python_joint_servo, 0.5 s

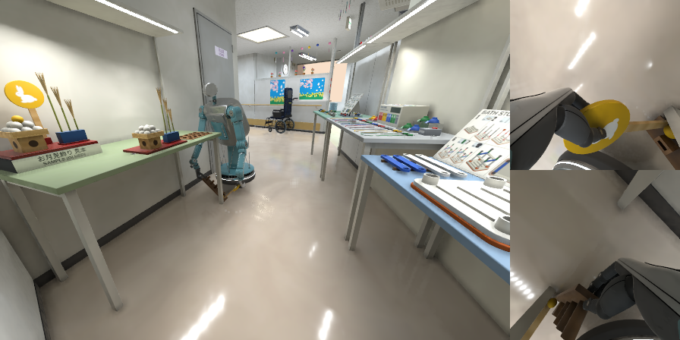R joints 36 10 -39 44 53 -51 76, 385 -80 225, -28 85 -45, 9 -45 -89, 7, tips 15 32 124, 22 53 125, 5 56 125. L joints 20 11 21 48 21 -75 67, 263 318 216, -16 -81 -56, 41 -57 71, 3, tips 15 -35 124, 21 -53 126, 4 -54 125. Torso joints 20. Base. Camera 1389 1542 1036, -70 -62 -37, -66 75 -1
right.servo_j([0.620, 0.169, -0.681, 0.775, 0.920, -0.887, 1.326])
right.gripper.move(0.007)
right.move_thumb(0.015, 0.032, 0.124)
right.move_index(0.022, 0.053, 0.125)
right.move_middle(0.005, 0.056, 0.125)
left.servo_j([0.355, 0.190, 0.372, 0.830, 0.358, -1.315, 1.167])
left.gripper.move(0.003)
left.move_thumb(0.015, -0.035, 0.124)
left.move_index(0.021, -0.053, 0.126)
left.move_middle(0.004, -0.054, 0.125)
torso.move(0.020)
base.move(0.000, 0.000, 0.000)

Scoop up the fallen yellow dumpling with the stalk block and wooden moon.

right.servo_j([0.614, 0.156, -0.686, 0.782, 0.908, -0.889, 1.345])
right.gripper.move(0.000)
right.move_thumb(0.021, 0.065, 0.109)
right.move_index(0.019, 0.034, 0.116)
right.move_middle(0.004, 0.046, 0.121)
left.servo_j([0.328, 0.188, 0.380, 0.892, 0.371, -1.356, 1.165])
left.gripper.move(0.000)
left.move_thumb(0.018, -0.058, 0.115)
left.move_index(0.019, -0.035, 0.118)
left.move_middle(0.005, -0.047, 0.121)
